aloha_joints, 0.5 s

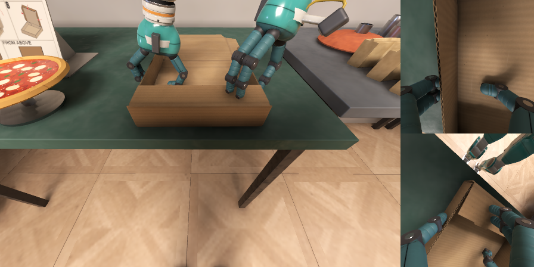R joints 78 50 -70 93 98 -78 -72, 443 -104 60, -20 24 -95, -59 74 31, 78, tips 0 -46 146, 12 47 146, -12 51 146. L joints 83 30 -76 70 -108 89 -33, 534 112 8, 1 22 -98, -1 -98 -22, 43, tips 0 30 129, 12 -31 130, -12 -31 130. Torso joints 470. Base. Head 0 50. Camera 183 0 217, 65 0 -76, 0 -100 0
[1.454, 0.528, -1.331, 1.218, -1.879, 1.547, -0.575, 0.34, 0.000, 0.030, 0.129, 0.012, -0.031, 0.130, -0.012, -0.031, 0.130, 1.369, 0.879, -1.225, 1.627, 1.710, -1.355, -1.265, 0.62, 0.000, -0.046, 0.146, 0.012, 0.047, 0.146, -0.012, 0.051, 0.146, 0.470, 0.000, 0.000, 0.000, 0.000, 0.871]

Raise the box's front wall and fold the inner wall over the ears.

[1.454, 0.511, -1.346, 1.206, -1.884, 1.555, -0.578, 0.35, 0.000, 0.035, 0.132, 0.012, -0.027, 0.129, -0.012, -0.027, 0.129, 1.377, 0.865, -1.232, 1.615, 1.688, -1.348, -1.261, 0.48, 0.000, -0.039, 0.145, 0.012, 0.039, 0.146, -0.012, 0.041, 0.146, 0.469, 0.000, 0.000, 0.000, 0.000, 0.871]
